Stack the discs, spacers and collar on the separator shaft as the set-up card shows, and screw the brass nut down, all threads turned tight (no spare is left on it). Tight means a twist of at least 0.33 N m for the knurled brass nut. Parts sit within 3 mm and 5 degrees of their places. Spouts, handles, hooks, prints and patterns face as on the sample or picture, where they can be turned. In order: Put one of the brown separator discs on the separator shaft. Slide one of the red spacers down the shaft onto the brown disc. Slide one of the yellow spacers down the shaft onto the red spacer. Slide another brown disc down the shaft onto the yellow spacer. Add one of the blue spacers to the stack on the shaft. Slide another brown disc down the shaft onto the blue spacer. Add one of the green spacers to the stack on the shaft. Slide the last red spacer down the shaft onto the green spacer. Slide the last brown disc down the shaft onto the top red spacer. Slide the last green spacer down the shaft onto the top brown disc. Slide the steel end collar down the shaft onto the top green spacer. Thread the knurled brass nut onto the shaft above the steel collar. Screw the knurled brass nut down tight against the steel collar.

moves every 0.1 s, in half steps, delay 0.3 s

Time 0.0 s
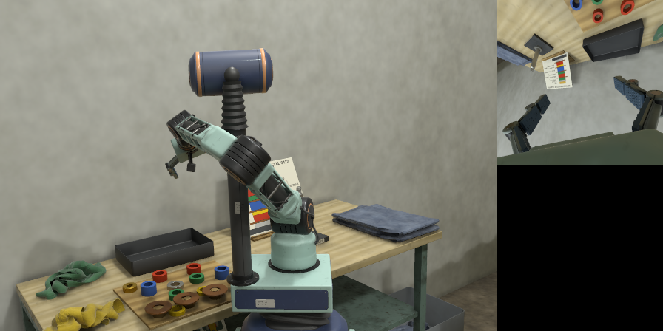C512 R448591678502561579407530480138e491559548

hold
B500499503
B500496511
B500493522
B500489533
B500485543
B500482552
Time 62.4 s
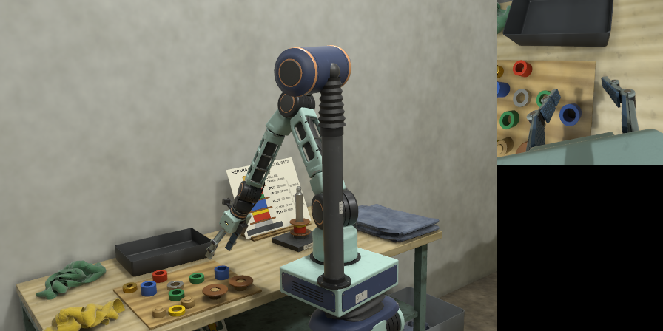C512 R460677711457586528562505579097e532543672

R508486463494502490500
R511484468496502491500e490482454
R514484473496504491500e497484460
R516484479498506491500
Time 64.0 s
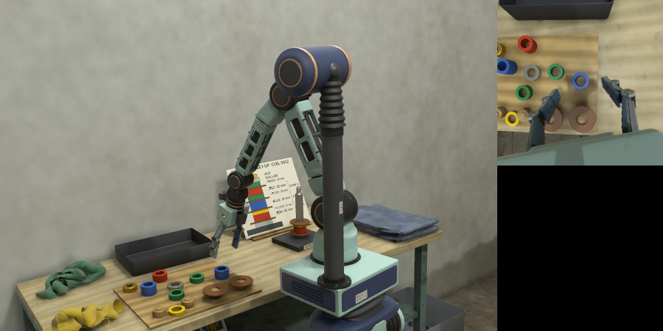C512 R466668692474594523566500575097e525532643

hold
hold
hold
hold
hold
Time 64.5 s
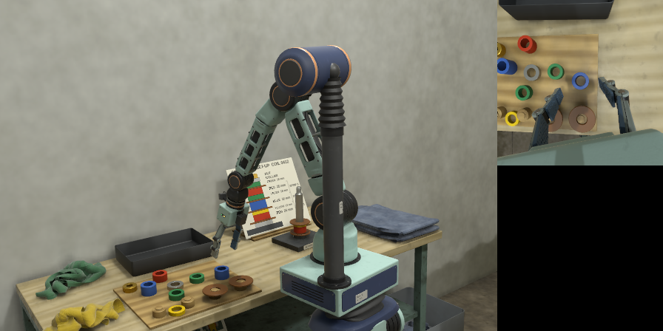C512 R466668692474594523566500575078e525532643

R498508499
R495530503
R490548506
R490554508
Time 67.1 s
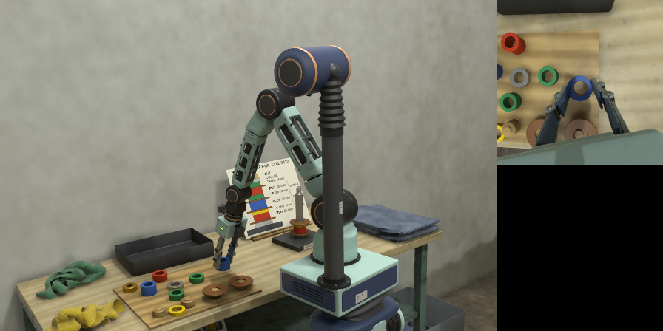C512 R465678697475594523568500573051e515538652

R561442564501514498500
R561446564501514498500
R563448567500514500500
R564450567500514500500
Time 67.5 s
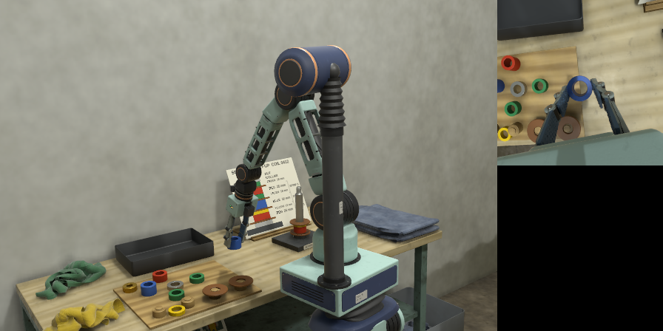C512 R476664709477594525575500566051e529532649

R564452567501514498500
R564452567501514498500
R564454567500514500500
R566456570502514501500
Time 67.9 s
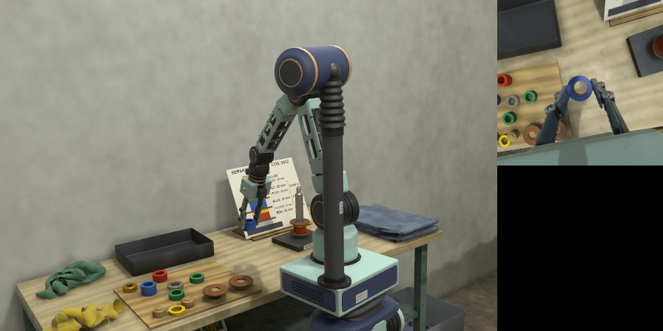C512 R490652724480594527582501558051e537530648

R566456570502514499500
R566456570501514498500
R566458570500514500500
R568458570500514500500
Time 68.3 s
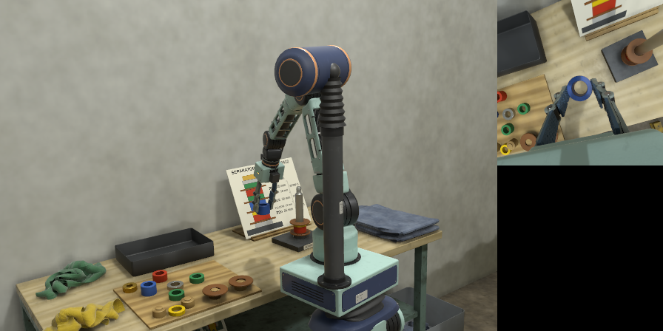C512 R504642739483594529587500549051e541529649

R566460570502514501500
R567464572502514499500
R569470575501516498500
R566478576500514500500
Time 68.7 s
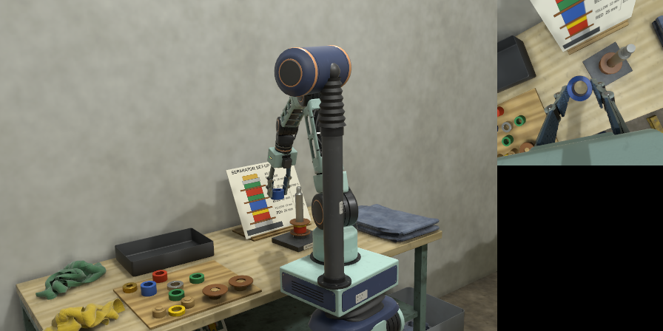C512 R518633755486594530592501540051e544531654

R565486574502514501500
R551498557502512499500
R533508538502510499500
R516506519
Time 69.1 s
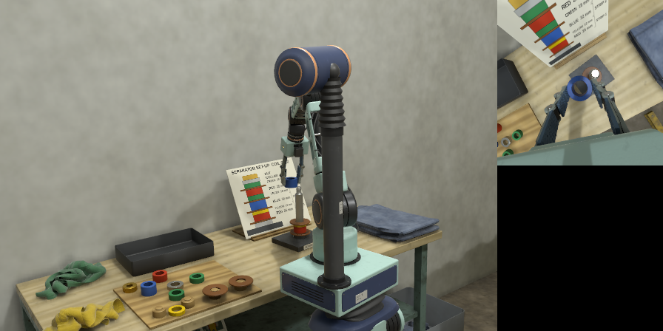C512 R533627771490594531596500530051e545535664

R505502505
hold
hold
R501512498500502500500
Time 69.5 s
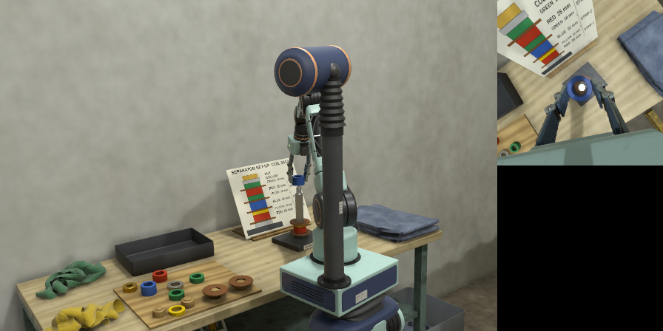C512 R539627779492594533597500524051e546539671

R501524496
R501530498500500500500
R498530499
R500530500
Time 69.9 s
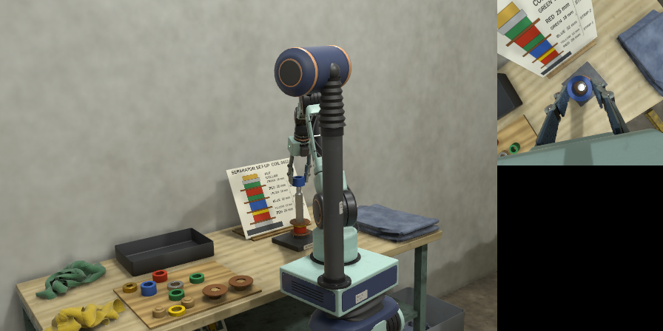C512 R539629778492594533597500523051e546539671

R500530500
R501536498
R501544498
R499558498
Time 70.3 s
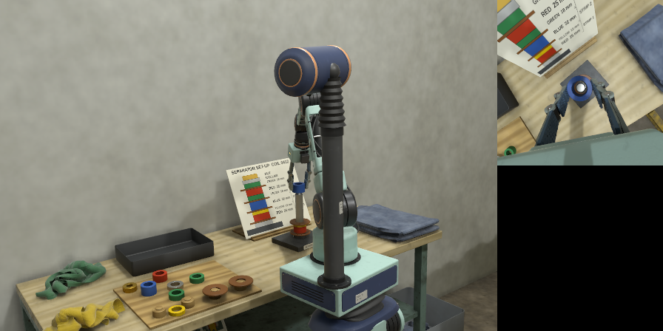C512 R539636778492594533597500523051e546540672

R499570498
R499574498
R499574498
R499570498
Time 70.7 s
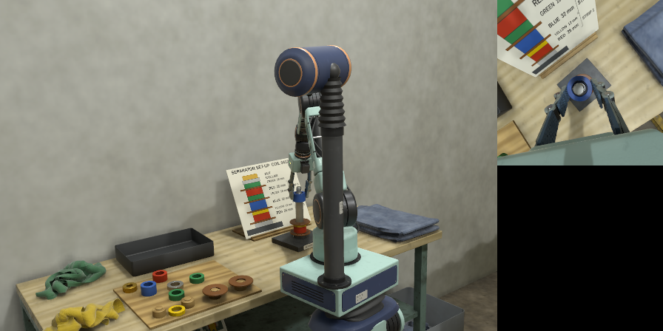C512 R540647778493594534597499523051e545542675

R499562498
R499544498
R499524498
R499510498
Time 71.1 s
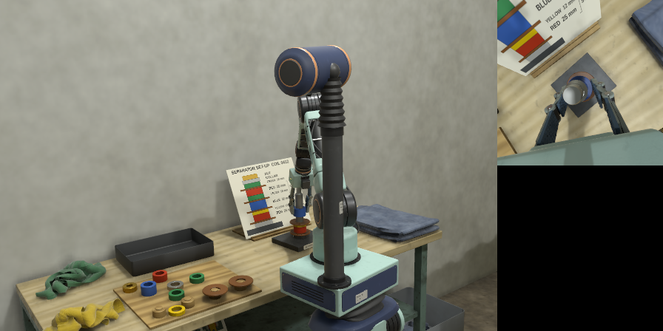C512 R540663778493594533597500523051e545547681

hold
hold
R500500500500500500500
hold
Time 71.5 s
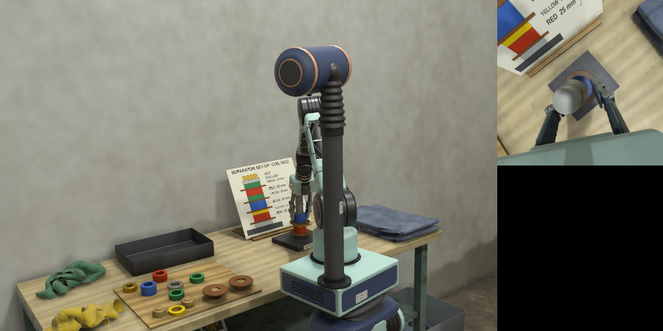C512 R540667778492594533597500523051e546550684

hold
hold
R500500500500500500514
R499502498
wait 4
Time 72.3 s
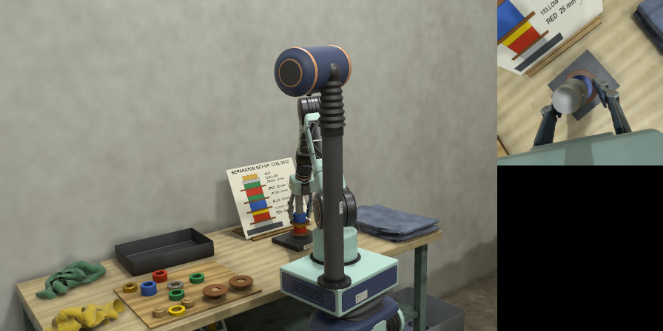C512 R539667778492594533597500523066e546550684

R500492494498498499529
R498472483498494499500
R494458463500490500500
R483458433500484500500
R469470410498480499500
R458484405496480499500
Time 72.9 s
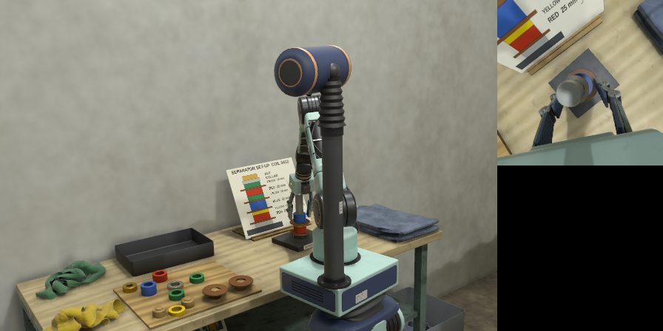C512 R539665777492594532597500525071e546548682

R449496405496480499500
R442502407498480499500
R441506411498480501500
R439508413496480501500
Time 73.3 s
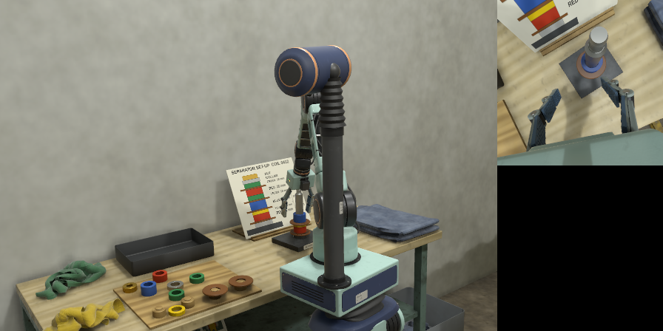C512 R534658759488594531593499537094e547538669

R437512412496480499500
R436512414498482499500
R438514415498482499500
R436514414496482499500
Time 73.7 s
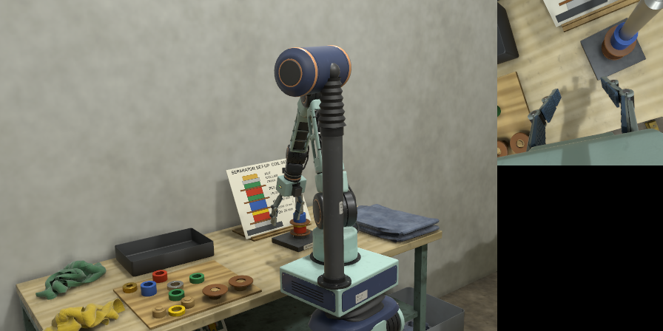C512 R521659739484595528586500551095e546532658

R436514414496482499500
R436516414498482499500
R438516415498480501500
R438516417498480501500
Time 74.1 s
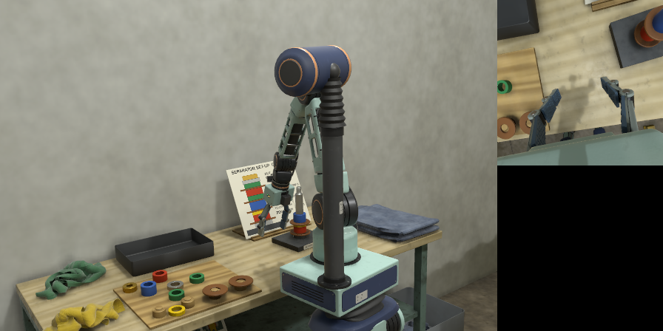C512 R507662720481595524578499563095e544529650

R438518417498482499500
R436518414498482499500
R435518414498482499500
R436518416498480499500
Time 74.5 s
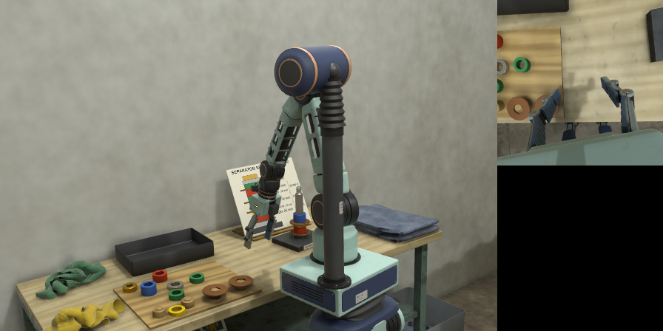C512 R494665701478595521568500573094e540528644

R436520416498480499500
R436522416498480499500
R436522416498480499500
R438524417498480499500
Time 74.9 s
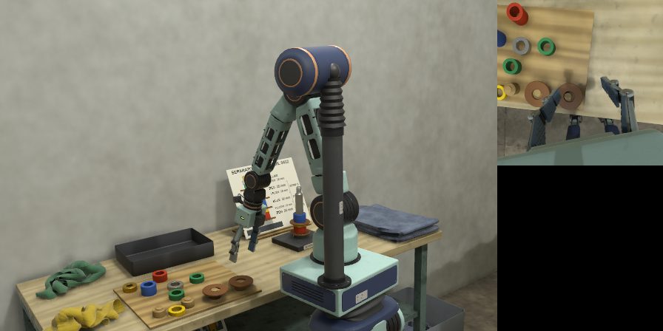C512 R480669682477596517558499582094e534528640

R443526426498482499500
R458528449498484501500
R473524470498488501500
R489514487
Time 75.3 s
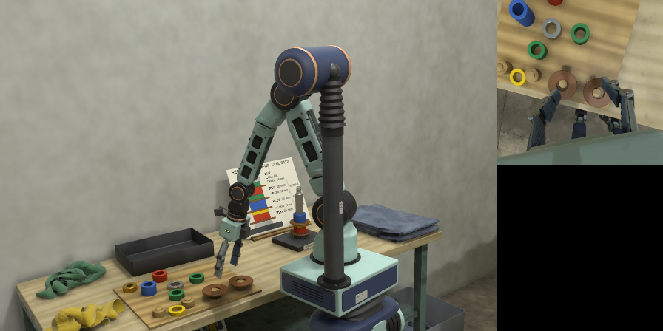C512 R467674664476596513545499589095e523531636

R497504497500498500500
hold
hold
hold
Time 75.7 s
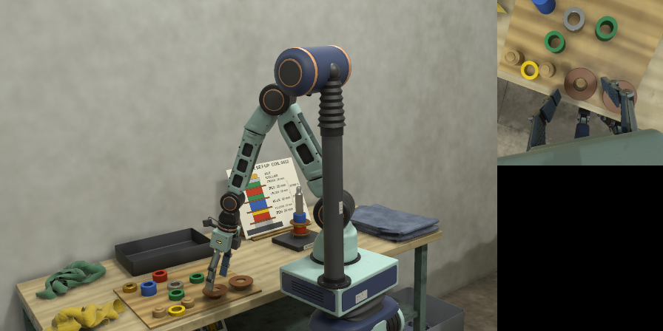C512 R460679656475596510537500593095e516534635

R498520501
R493540502
R493540502
R496526501
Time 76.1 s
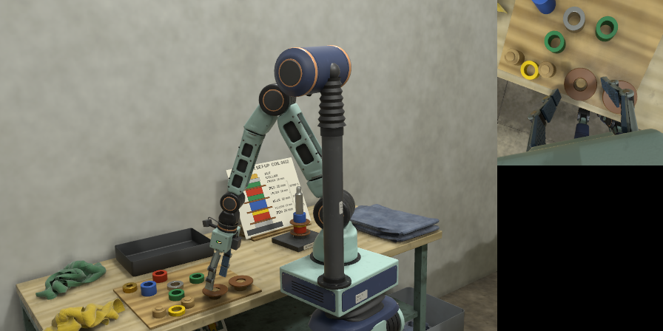C512 R461679656475596510537500593095e516534636

R498512499
hold
hold
R500500500499500502479
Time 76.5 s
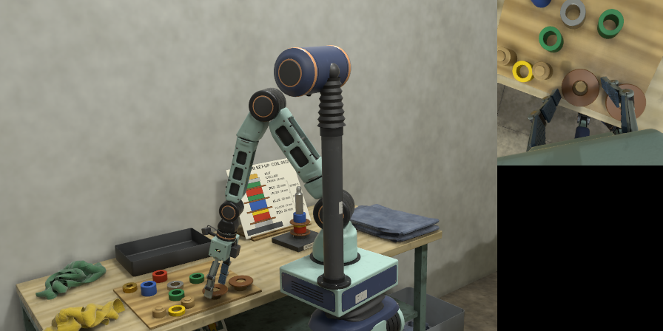C512 R459687656475596510537500593095e508538638

R500500500
hold
hold
hold
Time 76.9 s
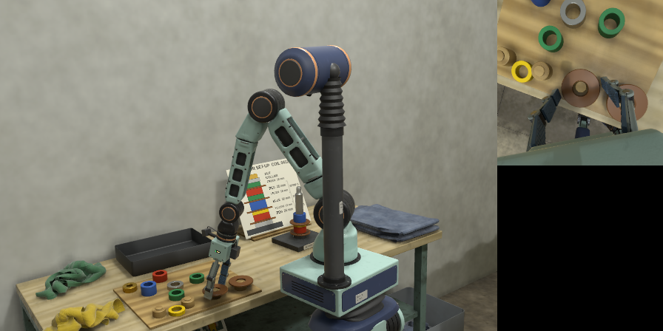C512 R459687656475596510537500593093e507538638

hold
hold
hold
R502480501
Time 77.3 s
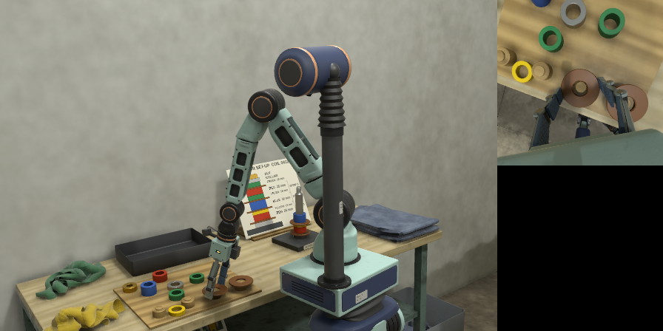C512 R459687656474596510537501593082e507538638

R503460505501502498500
R515442523501506498500
R525432544500510500500
R538436564500512500500
R547446577500512500500
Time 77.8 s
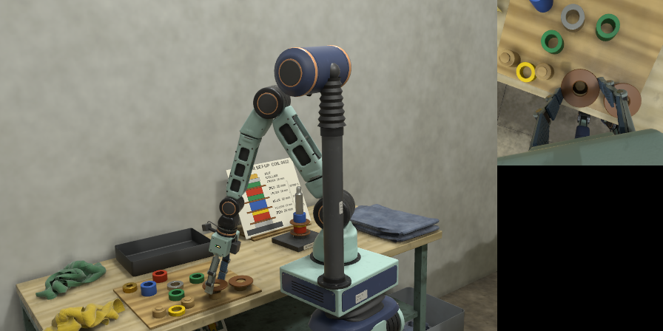C512 R460682657475596510538500593082e511536637

R550452582499512498500
R552456583499514498500
R553460585501514498500
R555460586501514498500
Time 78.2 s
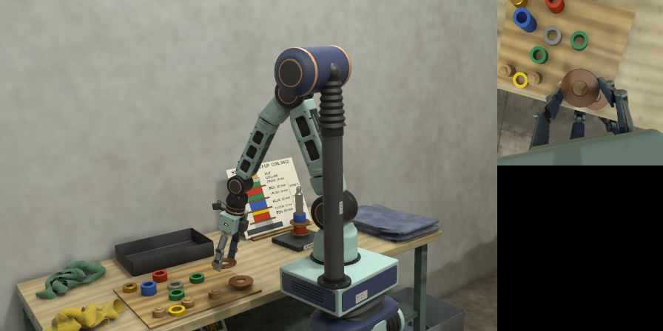C512 R469668672476596512546500589082e528530639

R556460584501512498500
R557462586502512499500
R557462586502514501500
R557462586500514500500
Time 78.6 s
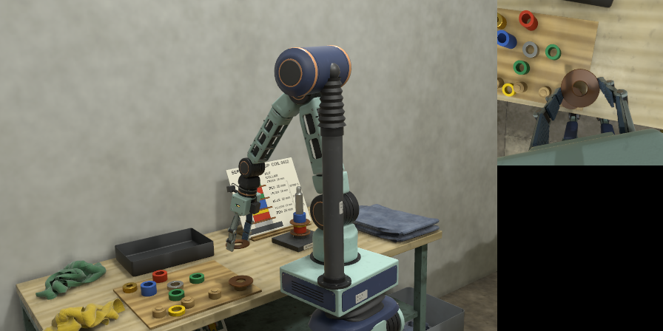C512 R480659690478597513554501584082e538527639

R558462584501514498500
R558464582501514498500
R558464582502512499500
R560462583502512501500
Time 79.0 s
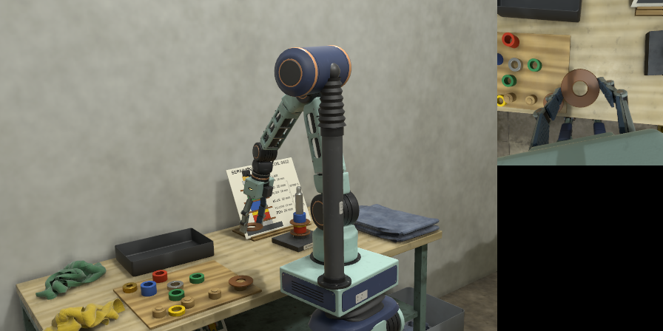C512 R492651709480597515562501578082e542527641

R560462583502514501500
R558464582502514501500
R560464583502514499500
R562464583501514498500
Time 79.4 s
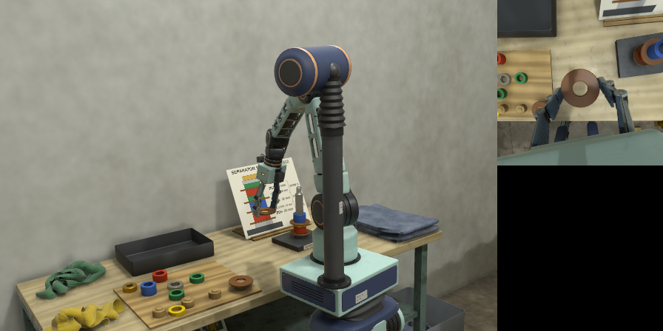C512 R505642728481597518570500572082e544528645

R560468583502514501500
R560470585502514501500
R562476585502514501500
R561482587502514501500
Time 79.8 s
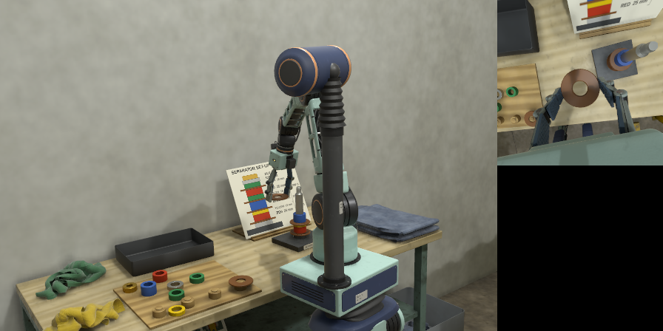C512 R518634746483597520577500564082e545530653

R559492589502514501500
R553502585502514499500
R542512567502514499500
R529516547502512499500
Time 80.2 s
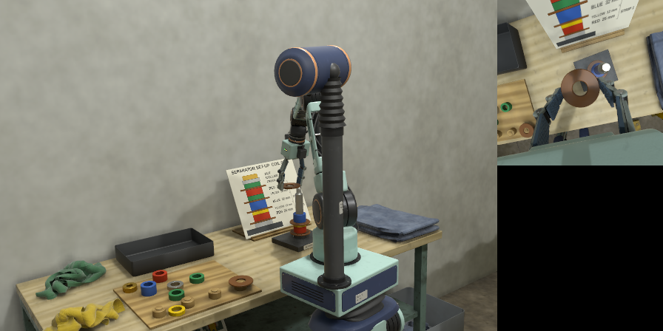C512 R531630765485596521583501556082e546535665

R513510522
R503502505502502501500
hold
hold
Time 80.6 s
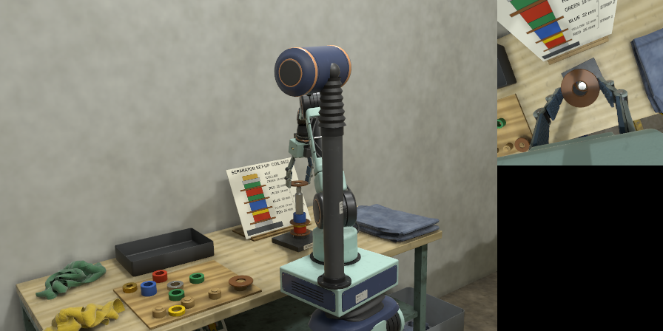C512 R539632779487596523588500548082e547543677

R500512500
R502524499
R502530499
R500528500
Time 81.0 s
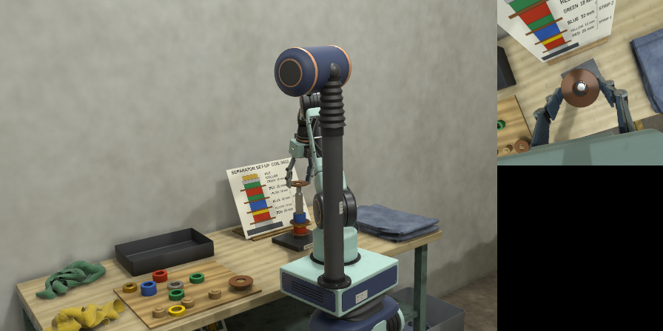C512 R539632779487596524588500548082e547543677

R500530500
R500530500
R500536500
R501544498
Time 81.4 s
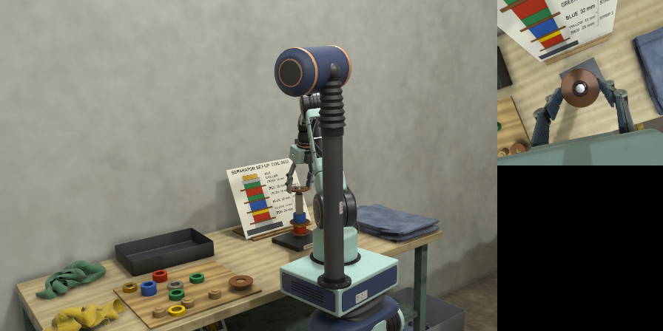C512 R539639779487596524588500548082e547544678

R499558498
R499566498
R499568498
R499560496
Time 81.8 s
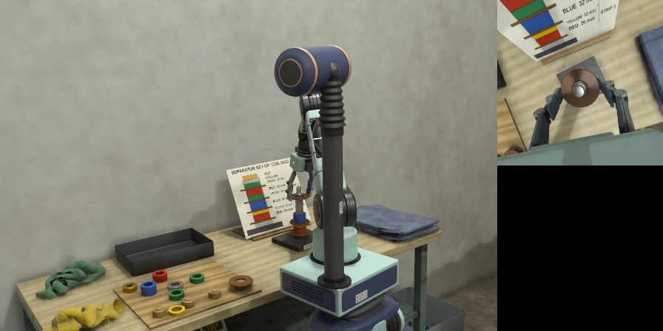C512 R540647779487596525588499548082e547546680

R499542496
R499526496
hold
hold
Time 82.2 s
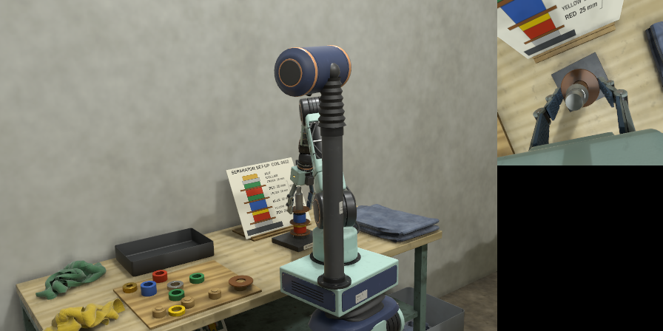C512 R540661779487596524588500548082e547550685

R499500496
hold
R500498500500500500500
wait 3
R500500500500500500515
R499500498
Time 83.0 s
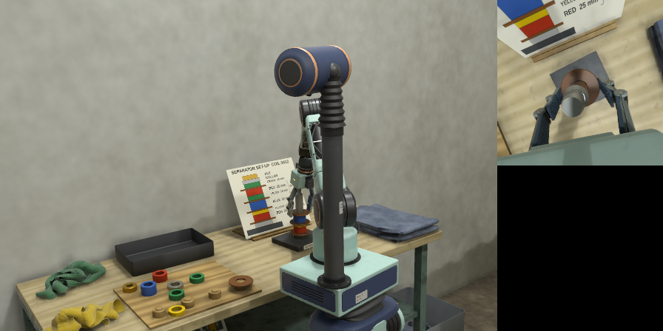C512 R540663779487596524588500548082e547551686

hold
R499500498
R501500498498500501500
hold
R500500500500500500500
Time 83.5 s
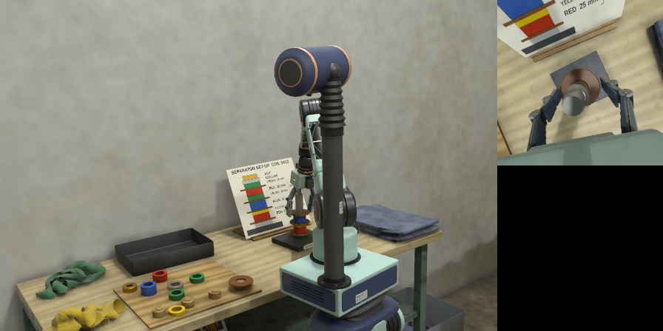C512 R540663779487596524588500548097e547551686

R505482491502498501500
R509462475
R507460446502494501500
R494476415502492501500
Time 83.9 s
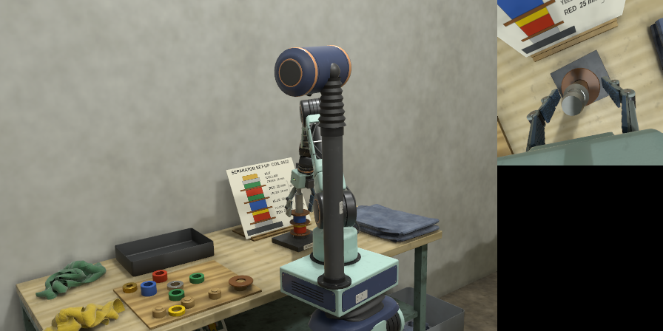C512 R540663778487596524588501548097e547551686

R468492406502492501500
R441504413500492500500
R422510423499492502500
R416512429499492502500
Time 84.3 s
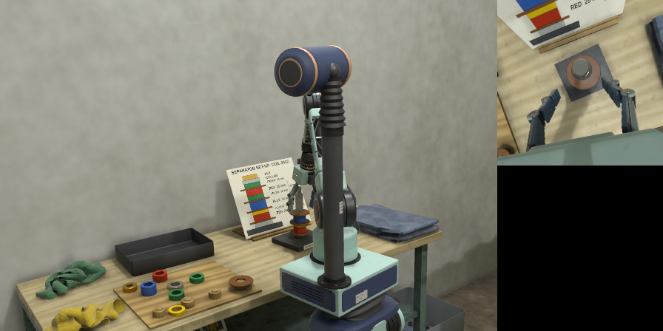C512 R540656767485596525586500551097e549542676

R415512431499492502500
R412514434502492501500
R410516434502492501500
R413516433499492502466
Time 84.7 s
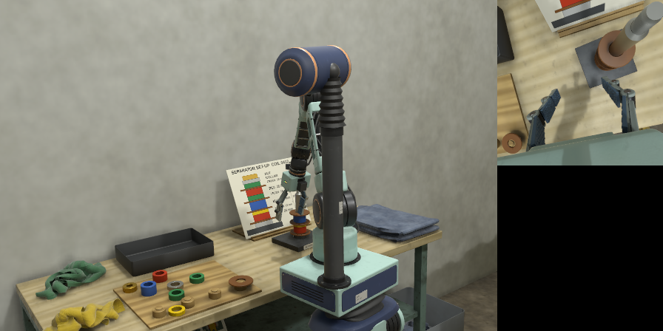C512 R525658749483595525583500556097e546535664

R415518433499492502500
R414518435501492502500
R410518434501494502500
R412518436501494502500
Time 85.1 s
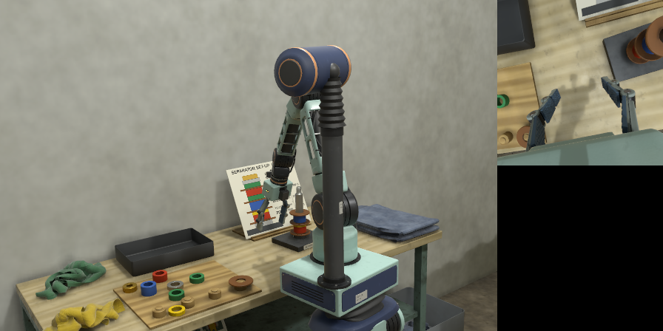C512 R506661734481595525579500561097e540533658

R414520437501492502500
R414520437499492502500
R412520436501492502500
R409520438501492502500
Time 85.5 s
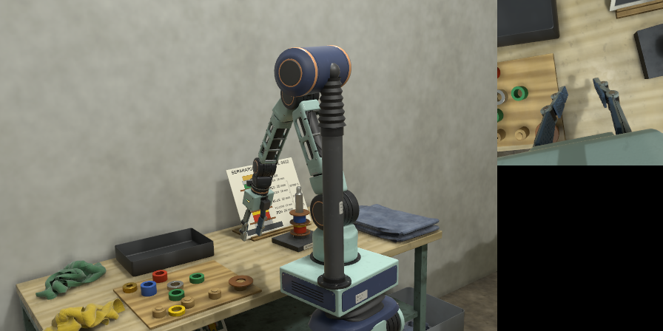C512 R487665720479594526576500564063e532533653

R411522438502492501500
R413522441501492502500
R413524439501492502500
R416526442501492502500
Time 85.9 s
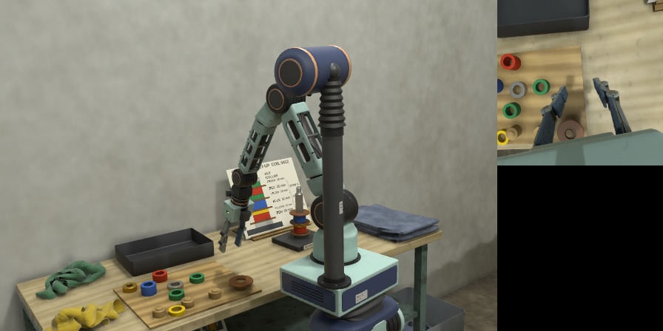C512 R468670705476594525572500569063e521535648

R430530454501492502500
R452530472501494502500
R475520487
hold
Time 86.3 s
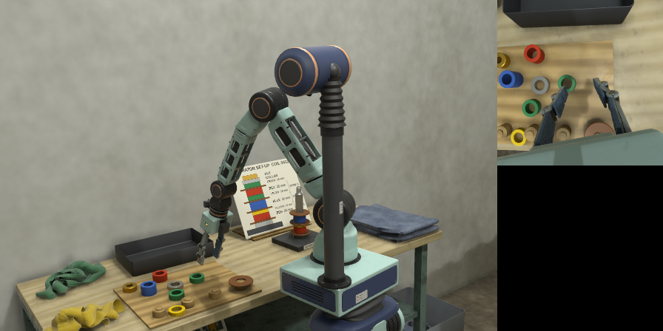C512 R449675692474593525568500573063e507539641

hold
hold
R498514501
R495530505
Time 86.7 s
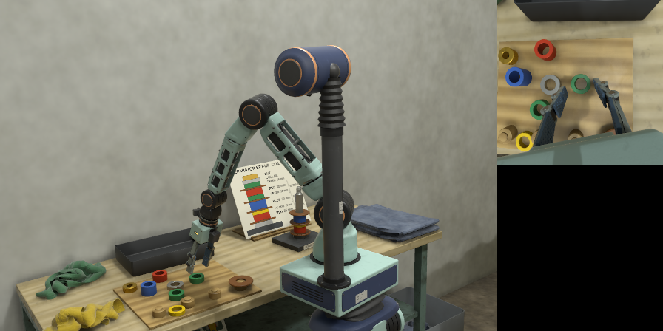C512 R442680688473593525566500575063e501543640

R492538506
R495536505
R495526503
R497516503
